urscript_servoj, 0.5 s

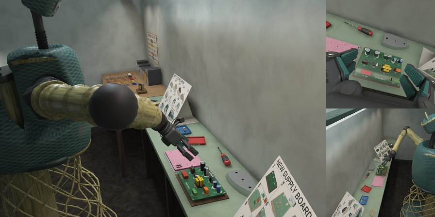R joints 114 62 44 140 35 60 93, 612 -243 178, 63 5 -77, 7 -100 0, 111. Torso joints 725. Camera 343 -1324 778, 14 93 -34, 98 -18 -7
servoj([1.9892, 1.0735, 0.7764, 2.4390, 0.6033, 1.0557, 1.6246])
rq_move(1)
set_torso([0.725])

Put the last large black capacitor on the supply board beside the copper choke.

servoj([1.9900, 1.0700, 0.7753, 2.4401, 0.6102, 1.0665, 1.6279])
